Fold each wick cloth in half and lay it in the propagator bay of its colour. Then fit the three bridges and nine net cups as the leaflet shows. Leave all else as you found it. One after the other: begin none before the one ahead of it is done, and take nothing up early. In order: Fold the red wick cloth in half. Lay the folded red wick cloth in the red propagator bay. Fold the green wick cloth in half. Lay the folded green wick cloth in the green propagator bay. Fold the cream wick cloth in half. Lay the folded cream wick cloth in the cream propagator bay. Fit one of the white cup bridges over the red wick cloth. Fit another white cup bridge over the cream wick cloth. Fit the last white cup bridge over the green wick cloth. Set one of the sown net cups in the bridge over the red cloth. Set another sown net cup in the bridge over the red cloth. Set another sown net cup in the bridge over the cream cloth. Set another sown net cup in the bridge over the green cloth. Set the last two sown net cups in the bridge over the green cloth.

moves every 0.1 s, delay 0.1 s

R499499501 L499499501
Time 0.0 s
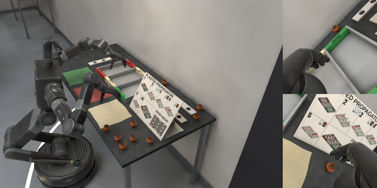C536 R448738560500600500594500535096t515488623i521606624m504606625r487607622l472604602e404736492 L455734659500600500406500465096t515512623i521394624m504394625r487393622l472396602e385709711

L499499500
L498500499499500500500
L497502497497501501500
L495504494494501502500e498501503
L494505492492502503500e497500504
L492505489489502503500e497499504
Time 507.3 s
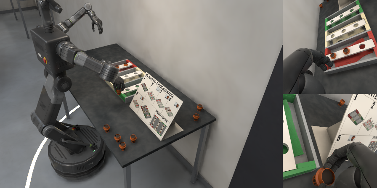C536 R458758622501600500598499481027t516524624i524566625m506567625r490543557l478541551e454684555 L400708780499600500422500562072t515497624i524410626m506410625r490460566l479461560e326694762

R487498548500490500500t500508498r500500499e520511549
R487498548501490500500
R486498547501490500500
R485498547500490500500
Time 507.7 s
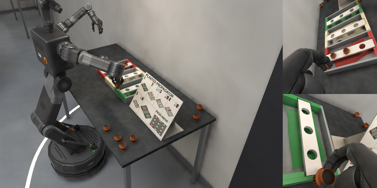C536 R453757641501600500600499494027t516524624i524566625m506567625r490543556l478541551e461689574 L400708780499600500422500562072t515497624i524410626m506410625r490460566l479461560e326694762

R484498546500489500500
R483499547500489500500e504507548
R483499546501489500500e501504547
R483499545500489500500
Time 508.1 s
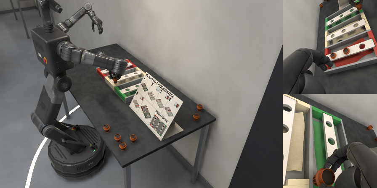C536 R447757660500600500600500508027t515524624i524566625m506567625r490543556l478541551e464694593 L399708780499600500422500562072t515497624i524410626m506410625r490460566l479461560e326694762

R483498545501489500500
R482499546501489500500
R482499546501489500500e493502541
R483499545500489500500e491499542
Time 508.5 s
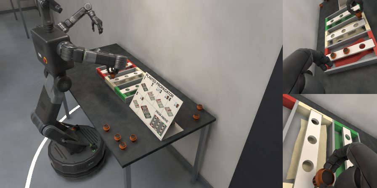C536 R441757678500600500597500523027t516524624i524566625m506568625r490543556l478541551e463695610 L399708780499600500422500562072t515497624i524410626m506410625r490460566l479461560e326694762

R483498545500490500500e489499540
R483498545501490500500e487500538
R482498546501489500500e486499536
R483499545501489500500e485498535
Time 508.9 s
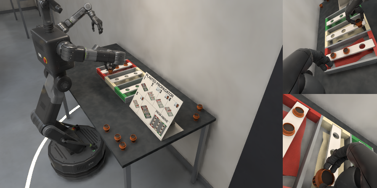C536 R434757697500600500593500537027t516524624i524566625m506568625r490543556l478541551e459695626 L399708780500600499422500562072t515497624i524410626m506410625r490460566l479461560e326694762

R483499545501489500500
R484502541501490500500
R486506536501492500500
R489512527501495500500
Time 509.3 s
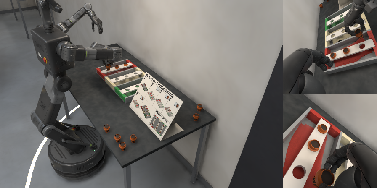C536 R427758715500600500587500550027t516524624i524566625m506568625r490543556l478541551e452695639 L399708780500600499422500562072t515497624i524410626m506410625r490460566l479461560e326694762

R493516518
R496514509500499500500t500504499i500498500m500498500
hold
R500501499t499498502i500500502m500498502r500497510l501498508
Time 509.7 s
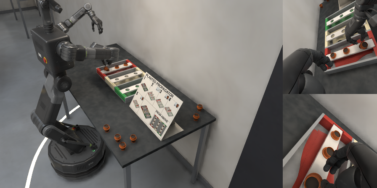C536 R424763724500600500584500554016t516532623i523561624m506565624r490543556l478541551e447699645 L399708780500600499422500562072t515497624i524410626m506410625r490460566l479461560e326694762

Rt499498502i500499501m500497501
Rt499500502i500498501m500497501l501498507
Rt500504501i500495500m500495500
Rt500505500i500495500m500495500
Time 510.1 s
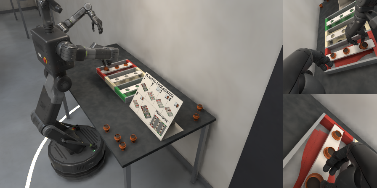C536 R424764724500600500584500554015t515531624i523560625m506562625r490540565l479539559e447699645 L399708780500600499422500562072t515497624i524410626m506410625r490460566l479461560e326694762

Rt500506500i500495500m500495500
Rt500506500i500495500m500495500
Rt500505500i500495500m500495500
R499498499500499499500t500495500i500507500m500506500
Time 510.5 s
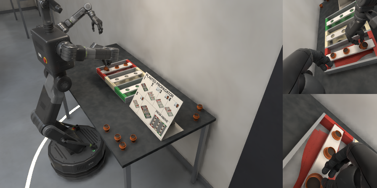C536 R424764724500600500584500554003t515537625i524555626m506556626r490540566l479539559e447699645 L399708780500600499422500562072t515497624i524410626m506410625r490460566l479461560e326694762

R498498499499497497500t500487500i500516501m500513500
R496497499499495495500t500482500i500519501m500519500
R495497499499493493500t500481500i500520500m500519500
R494496499498492492500t500484500i500515499m500515500
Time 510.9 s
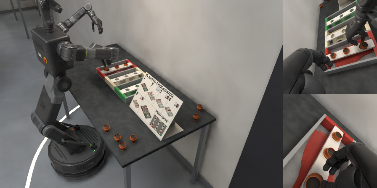C536 R423763724504600499582498557023t515528625i524566627m506566626r490540566l479539559e446698646 L399708780500600499422500562072t515497624i524410626m506410625r490460566l479461560e326694762

R493495499498491490500
R493495499498490490500
R492496500498489490500
R492497499497490490500m500501500
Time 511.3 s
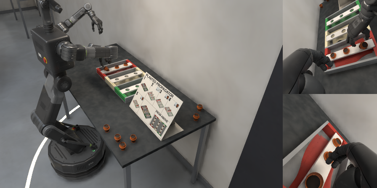C536 R421762724516599498574489567053t515513625i524581626m506581626r490540566l479539559e445696649 L399708780500600499422500562072t515497624i524410626m506410625r490460566l479461560e326694762

R492497499497490489500
R493498499497490489500
R493499499497490490500
R493500499496490490500e493501507
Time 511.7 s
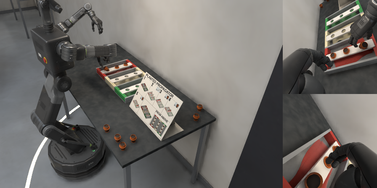C536 R419761724531595497561483577054t515512625i524581626m506581626r490540566l479539559e442694653 L399708780500600499422500562072t515497624i524410626m506410625r490460566l479461560e326694762

R493501499495490490500e493508504
R494503499494491490500e492512503
R494504499494491491500e492515501
R494504499494491490500e492515501
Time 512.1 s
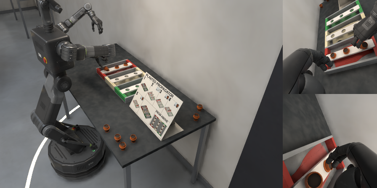C536 R417762724544590496548481586054t515512625i524581626m506581626r490540566l479539559e440696654 L399708780500600499422500562072t515497624i524410626m506410625r490460566l479461560e326694762

R493504498493491490500e492514501
R493504498494491490500e492514501
R494504498494491490500e492514500
R494505498494491491500e492514499
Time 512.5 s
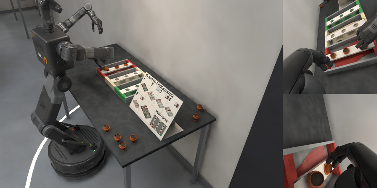C536 R415763724556583494534483592054t515512625i524581626m506581626r490540566l479539559e437702655 L399708780500600499422500562072t515497624i524410626m506410625r490460566l479461560e326695762

R494504499494491491500e492515498
R495504499495492492500e493513498
R496503499496494494500e495510498
R498501498498496496500e497506499
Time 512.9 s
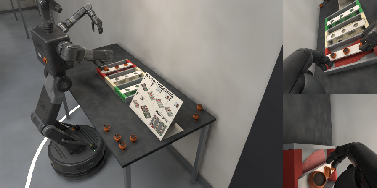C536 R413765724566575495521488597054t515512625i524581626m506581626r490540566l479539559e434708654 L399708780500600499422500562072t515497624i524410626m506410625r490460566l479461560e326694762

R499500498
hold
hold
hold
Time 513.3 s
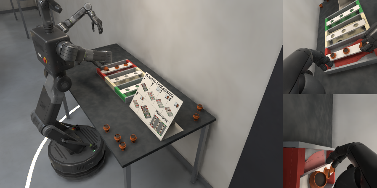C536 R413766724569572496517489598054t515512625i524581626m506581626r490540566l479539559e433709653 L399708780500600499422500562072t515497624i524410626m506410625r490460566l479461560e326694762

hold
R501499498
R501499497
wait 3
R500499499
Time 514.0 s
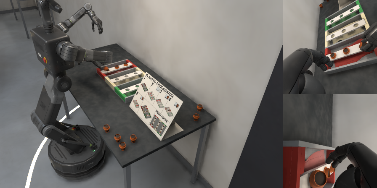C536 R413766724569572496517489598054t515512625i524581626m506581626r490540566l479539559e434709653 L399708780500600499422500562072t515497624i524410626m506410625r490460566l479461560e326694762

R501500499e499505498
R503502499e499508496
R504504499e499508495
R504503499e499507496
R504504499e499506496
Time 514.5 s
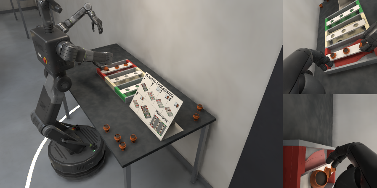C536 R414767724569572496518489598054t515512625i524581626m506581626r490540566l479539559e434711652 L399708780500600499422500562072t515497624i524410626m506410625r490460566l479461560e326694762

R504504499e499506496
R505503499e500505496
R504503499e499506496
R504504499e499506496
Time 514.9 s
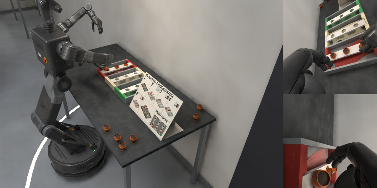C536 R415769724569572496518489598054t515512625i524581626m506581626r490540566l479539559e434714650 L399708780500600499422500562072t515497624i524410626m506410625r490460566l479461560e326694762

R504503499e499506497
R505503499e500506496
R504503499e500505496
R504503498
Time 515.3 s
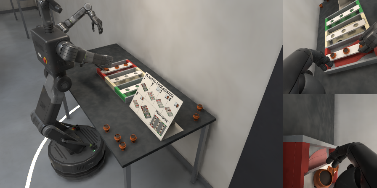C536 R417770724569572496517489598054t515512625i524581626m506581626r490540566l479539559e434716648 L399708780500600499422500562072t515497624i524410626m506410625r490460566l479461560e326695762

R503503498
hold
hold
hold
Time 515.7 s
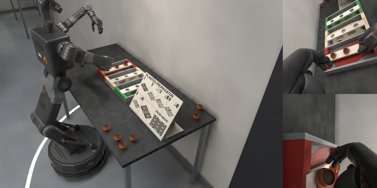C536 R418772724569572496517489598054t515512625i524581626m506581626r490540566l479539559e434717647 L399708780500600499422500562072t515497624i524410626m506410625r490460566l479461560e326694762

Rt500504500i500496500m500496500
Rt500505500i500495500m500495500
Ri500495500m500495500
Rt500505500i500495500m500494500
Rt500505500i500495500m500495500
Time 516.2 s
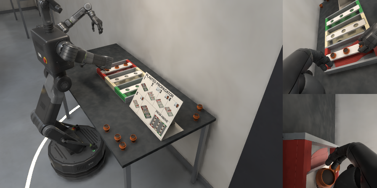C536 R418772724569572496517489598045t515516625i524576626m506576626r490540566l479539559e434717647 L399708780500600499422500562072t515497624i524410626m506410625r490460566l479461560e326694762

Ri500494500m500494500
Rt499505500i500494500m500494500
Rt499505500i500494500m500494500
Rt500506500i500494500m500494500
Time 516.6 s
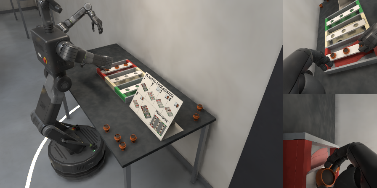C536 R418772724569572496517489598033t515521625i524569626m506570626r490540566l479539559e434717647 L399708780500600499422500562072t515497624i524410626m506410625r490460566l479461560e326694762

R501499499t500501500i500494500m500500499
Rt500500499i500494500m500500499
Rt500507498i500498499m500496498
Rt501512498i499498499m500494499r500501498l500501498
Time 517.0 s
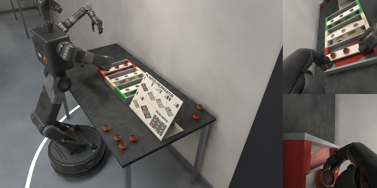C536 R418772724569572496517489598031t515521625i524565626m506569625r490540566l479539559e434717647 L399708780500600499422500562072t515497624i524410626m506410625r490460566l479461560e326694762

Rt501510499i499499499m500496500r500500497l500500497
Rm500495499
Ri500497499m500494498r500500497l500500498
Rt501509498i500496499r500500497l501501498
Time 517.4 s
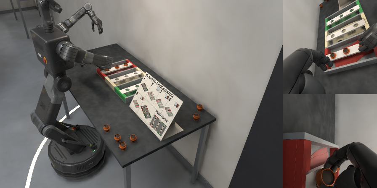C536 R418772724569572496518489598029t515523625i524566626m506569626r490540563l479539557e434717647 L399708780500600499422500562072t515497624i524410626m506410625r490460566l479461560e326694762

Rl501501498
Rt501510498r500501498l500501498
Rm500493498r500501498l500501498
hold
Ri499496499r500501498
R499498499l500500499
R499496499m500493497
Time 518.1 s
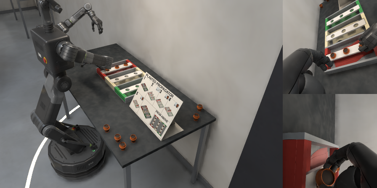C536 R418772724569572496518489598029t515523625i524565626m506569626r490541559l479541553e434717647 L399708780500600499422500562072t515497624i524410626m506410625r490460566l479461560e326694762

R500495499500501503500t502511498r499501499
R502494499501502507500l500501499
R504495498502502510500m500492497
R505494498502502512500t501511498r500500499
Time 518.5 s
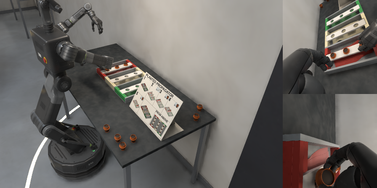C536 R419770724565576495520489597029t516523625i524565626m506568626r490542558l478541552e435716646 L399708780500600499422500562072t515497624i524410626m506410625r490460566l479461560e326694762

R506495498502503513500
R505494499502503514500r500501499
R505495499502503514500t500512498l500500499
R505495499503503514500
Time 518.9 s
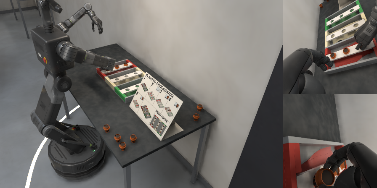C536 R420769724550587495525491596029t516523625i524565626m507568626r490543557l478542552e439716642 L399708780500600499422500562072t515497624i524410626m506410625r490460566l479461560e326694762

R506495498503503514500r500500499
R506496498502503514500
R506496498502503513500
R505497498502503513500e508498490
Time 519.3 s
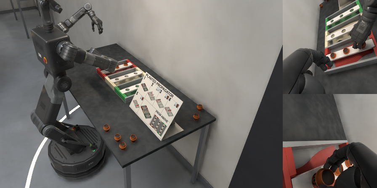C536 R422768724532595496531493595029t515523625i524565625m507569626r490543556l478542551e443716637 L399708780500600499422500562072t515497624i524410626m506410625r490460566l479461560e326694762

R506497498502503514500
R506496498502503514500
R506497498502503513500
R505498498502503512500
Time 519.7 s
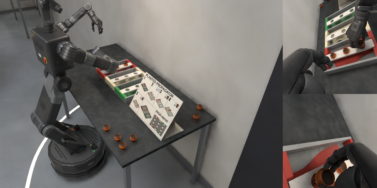C536 R423767724514599498535497593029t515523625i524565626m507569626r490543556l478542551e446716632 L399708780500600499422500562072t515497624i524410626m506410625r490460566l479461560e326695762

R505498498502502510500
R504498498502502508500
R503499498501501505500
R501499498
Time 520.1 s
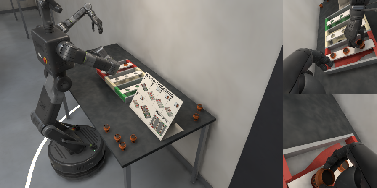C536 R425767724501600500538500592029t515523625i524565626m507569626r490543556l478542551e447717628 L399708780500600499422500562072t515497624i524410626m506410625r490460566l479461560e326695762

hold
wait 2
R500500499
R500502499
R500504499
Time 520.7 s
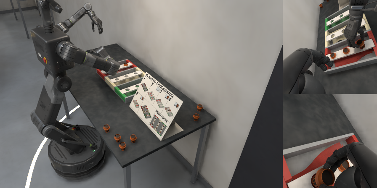C536 R425767724500600500538500592029t515523625i524565626m507569626r490543556l478542551e447717628 L399708780500600499422500562072t515497624i524410626m506410625r490460566l479461560e326695762

R500505499
R499505499
R499505498
R500505498
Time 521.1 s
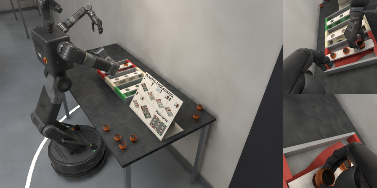C536 R425770724500600500538500592029t515523625i524565626m507569626r490543556l478542551e447718628 L399708780500600499422500562072t515497624i524410626m506410625r490460566l479461560e326695762

R501505498
R500505499
R500505499
R500505499
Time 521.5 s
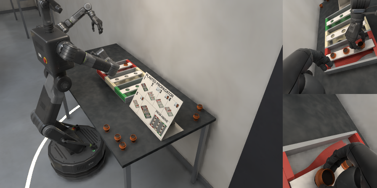C536 R425772724500600500538500592029t515523625i524565625m507569626r490543556l478542551e446719627 L399708780500600499422500562072t515497624i524410626m506410625r490460566l479461560e326695762

R500505499
R499505499
R499503498
R500501498
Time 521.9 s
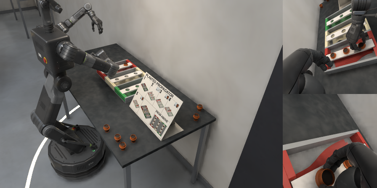C536 R425774724500600500538500592029t515523625i524565625m507568626r490543556l478542551e445720627 L399708780500600499422500562072t515497624i524410626m506410625r490460566l479461560e326695762

R500499499
hold
R500499498
R500499498
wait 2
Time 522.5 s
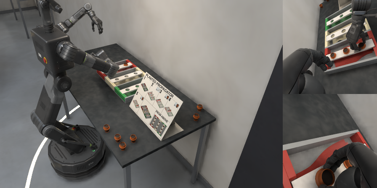C536 R425774724500600500538500592029t515523625i524565625m507568626r490543556l478542551e445720627 L399708780500600499422500562072t515497624i524410626m506410625r490460566l479461560e326695762

Rt501507499i500498500m500495498
Rt500501500i500499500m500499500
Rt500499500i500501500m500501500
Rt500498500i500502500m500502500
Rt500498500i500503500m500503500
Rt500497500i500503500m500503500
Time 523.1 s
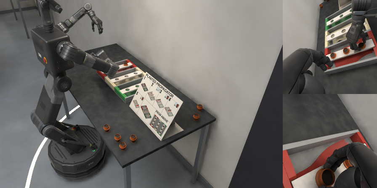C536 R425774724500600500538500592032t515521625i524567626m507570626r490543556l478542551e445720627 L399708780500600499422500562072t515497624i524410626m506410625r490460566l479461560e326695762

Rt500494500i500509500m500507500r500499502l501499502
Rt500491500i500512500m500510500r500499504l500499503
Rt500494499m500508499r500497505l501498506
Rr500498506
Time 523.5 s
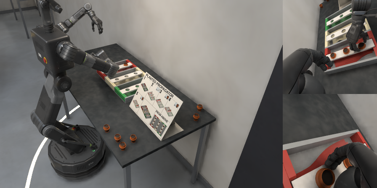C536 R425775724500600500538500592048t515514625i524577626m507578626r490542559l478541553e445720627 L399708780500600499422500562072t515497624i524410626m506410625r490460566l479461560e326695762

Rr500500504l500500503
Rr500501504l500500502
Rr500500502l501499502
Rr500500502l501499502
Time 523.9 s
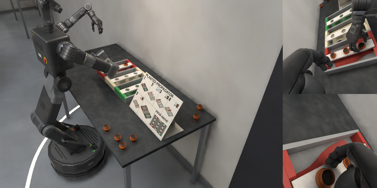C536 R425774724500600500538500592052t515513624i524580626m507581625r490541564l478540557e445720627 L399708780500600499422500562072t515497624i524410626m506410625r490460566l479461560e326695762

hold
Rr500500501l500500501
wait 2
R500490498
R500480498
R501470496501501500500
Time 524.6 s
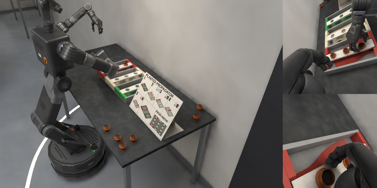C536 R425774724500600500538500592052t515513624i524580626m507581625r490541566l479539560e446720627 L399708780500600499422500562072t515497624i524410626m506410625r490460566l479461560e326695762

R503468492500502500500
R507475479500508500500
R511486466500514501500t500501500
R514495456500518501500e509503470
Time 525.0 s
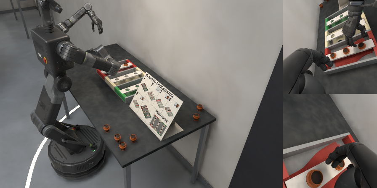C536 R426763720500600500542500591052t515513624i524580626m507581625r490541566l479539560e449716625 L399708780500600499422500562072t515497624i524410626m506410625r490460566l479461560e326695762

R516497454500519500500e508502469
R516498453500519500500e505503469
R515498454500519500500e504504468
R515498454499519500500e503502469
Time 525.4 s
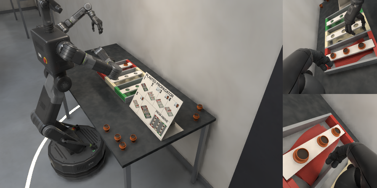C536 R432761703500600501564500577052t515513624i524580626m507581625r490541566l479539560e452718612 L399708780500600499422500562072t515497624i524410626m506410625r490460566l479461560e326694762

R515498454499519500500e502501469
R516498454499519500500e501500468
R516499454500519500500e501499467
R516498454500519500500
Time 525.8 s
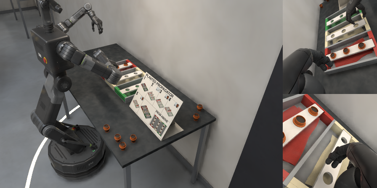C536 R438760685500600500581500558052t515513624i524580626m507581625r490541566l479539560e453719599 L399708780500600499422500562072t515497624i524410626m506410625r490460566l479461560e326694762

R515498454500519500500
R516498453499519500500
R515499453499519500500
R515498454500519500500e498490467
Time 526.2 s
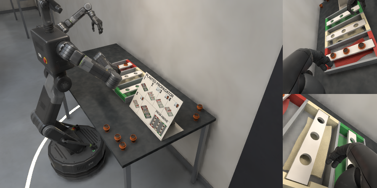C536 R444760667500600501594500535052t515513624i524580626m507581625r490541566l479539560e453717585 L399708780500600499422500562072t515497624i524410626m506410625r490460566l479461560e326695762

R514498454500519500500e498487466
R513499452499517500500e497484464
R512499452499515500500e495481462
R511500451500514500500
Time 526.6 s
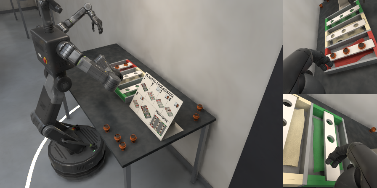C536 R450760649500600501599500511052t515513624i524580626m507581625r490541566l479539560e451713571 L399708780500600499422500562072t515497624i524410626m506410625r490460566l479461560e326694762

R510500451500513500500
R510500450500512500500
R510500450500512500500
R509500449499512500500
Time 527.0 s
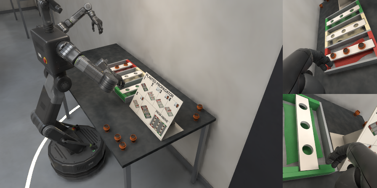C536 R455760630500600501600500493052t515513624i524580626m507581625r490541566l479539560e448702555 L399708780500600499422500562072t515497624i524410626m506410625r490460566l479461560e326694762

R508500449499512500500
R508500450500512500500
R509500449500512500500
R510501449500512501500
